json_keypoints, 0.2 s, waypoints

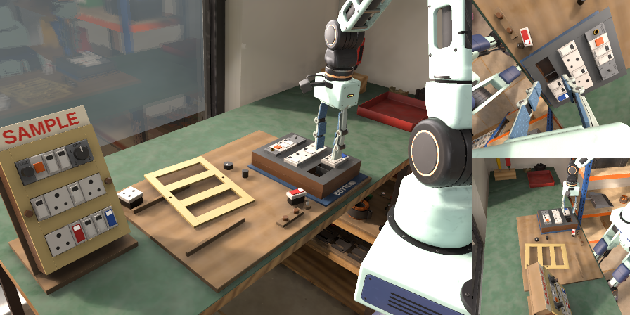R 325 -248 124, 0 0 -100, 90 -44 0, 54. Base. Camera -5 668 611, 48 -73 -49, -83 -56 2
{"arm": {"points": [324.3, -248.0, 244.4, 291.5, -231.5, 124.3, 357.8, -264.1, 124.4]}, "base": [0.0, 0.0, 0.000]}

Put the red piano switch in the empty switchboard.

{"arm": {"points": [329.1, -218.4, 243.5, 304.5, -191.2, 123.4, 354.4, -245.7, 123.6]}, "base": [-0.1, -0.2, 0.000]}
